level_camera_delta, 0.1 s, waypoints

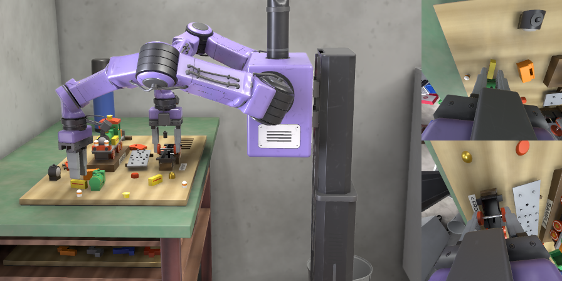R -140 449 1740, 0 100 0, -100 0 7, 55. L -367 464 1549, 0 100 0, 34 0 94, 23. Base. Camera 526, 0 24 97, 100 2 0

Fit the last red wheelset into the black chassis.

R500507500501500500490 L500499500500501500500 B500500499
